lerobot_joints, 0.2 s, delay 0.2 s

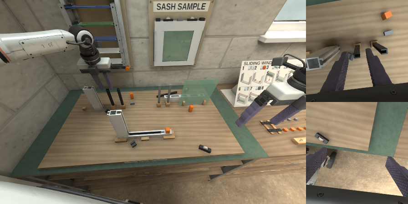R joints 107 63 -99 105 99 -94 27, 441 -329 231, 0 0 -100, 24 -97 0, 128. L joints 105 50 -107 81 -86 80 -137, 568 348 199, 15 3 -99, 24 -97 0, 38. Torso joints 359. Base. Head 10 46. Camera 150 14 569, 69 12 -72, 18 -98 0
{"right_j1.pos": 107.1, "right_j2.pos": 63.5, "right_j3.pos": -99.5, "right_j4.pos": 104.6, "right_j5.pos": 98.7, "right_j6.pos": -93.6, "right_j7.pos": 26.7, "right_grip.pos": 100, "left_j1.pos": 104.7, "left_j2.pos": 49.9, "left_j3.pos": -106.9, "left_j4.pos": 80.5, "left_j5.pos": -85.6, "left_j6.pos": 79.8, "left_j7.pos": -136.7, "left_grip.pos": 30, "t1.pos": 358.9, "forward.pos": 0.0, "left.pos": 0.0, "turn_left.pos": 0.0, "pan.pos": 10.1, "tilt.pos": 45.8}

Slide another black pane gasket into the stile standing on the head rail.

{"right_j1.pos": 107.1, "right_j2.pos": 63.5, "right_j3.pos": -99.5, "right_j4.pos": 104.6, "right_j5.pos": 98.7, "right_j6.pos": -93.6, "right_j7.pos": 26.7, "right_grip.pos": 100, "left_j1.pos": 103.8, "left_j2.pos": 50.1, "left_j3.pos": -107.1, "left_j4.pos": 80.7, "left_j5.pos": -86.2, "left_j6.pos": 78.7, "left_j7.pos": -136.7, "left_grip.pos": 0, "t1.pos": 358.9, "forward.pos": 0.0, "left.pos": 0.0, "turn_left.pos": 0.0, "pan.pos": 10.0, "tilt.pos": 45.7}
